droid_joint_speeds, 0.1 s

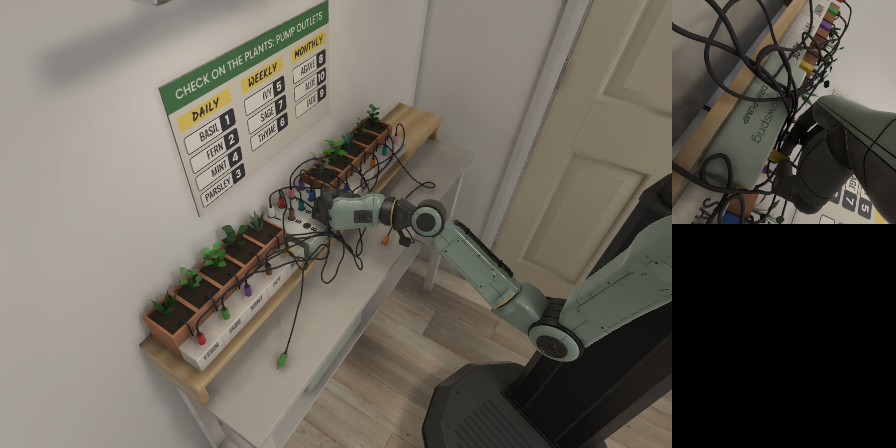R joints 72 6 111 31 -37 -110, 320 -608 178, -2 -99 -17, 100 -3 5, 0, tips 21 42 129, 25 67 132, 8 54 76, -14 52 67. Torso joints 580. Base. Camera 733 48 884, -39 -57 -72, -83 56 0

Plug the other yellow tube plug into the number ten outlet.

[0.02, 0.00, -0.01, 0.12, -0.05, -0.22, 1.00, 0.000, 0.000, 0.000, 0.000, 0.000, 0.000, 0.000, 0.000, 0.000, 0.000, 0.000, 0.000, 0.000, 0.000, 0.000, 0.00]
